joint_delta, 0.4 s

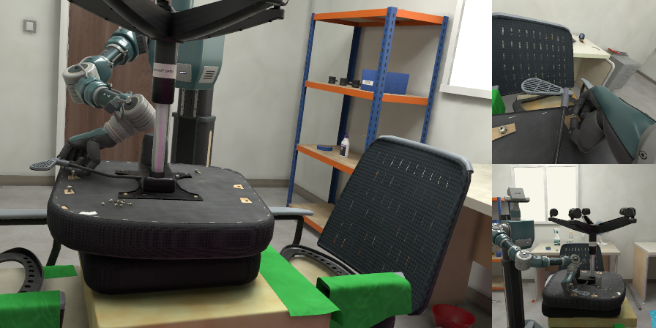R joints 63 -4 -85 64 22 -111 153, 604 65 821, 42 -2 -91, 12 -99 8, 0, tips 16 36 105, 20 56 108, 7 44 74, -10 41 67, -22 40 60. Torso joints 672. Camera 1526 888 1144, -91 -37 -21, -40 91 11

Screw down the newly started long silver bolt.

R500499500498500501500504t503497500i499505500m500500500r500500499l500500500
